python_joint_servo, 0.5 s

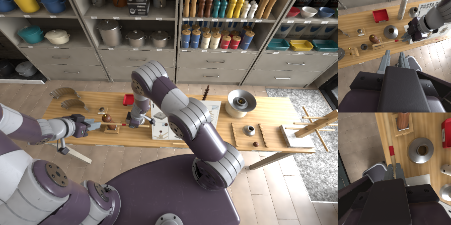R joints -26 57 9 99 -82 -16 41, 452 72 195, 15 37 -92, 93 -36 0, 11. L joints 25 11 20 130 -96 -35 33, 397 210 386, 44 -42 -80, -70 -72 0, 26. Torso joints 889. Base. Camera 9 -18 971, 50 -16 -85, -29 -96 0
right.servo_j([-0.459, 0.996, 0.152, 1.722, -1.424, -0.274, 0.720])
right.gripper.move(0.011)
left.servo_j([0.443, 0.186, 0.344, 2.270, -1.679, -0.604, 0.570])
left.gripper.move(0.026)
torso.move(0.889)
base.move(0.000, 0.000, 0.000)

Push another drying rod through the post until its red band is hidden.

right.servo_j([-0.302, 0.607, 0.214, 2.083, -1.389, -0.297, 0.635])
right.gripper.move(0.000)
left.servo_j([0.444, 0.185, 0.345, 2.271, -1.677, -0.603, 0.569])
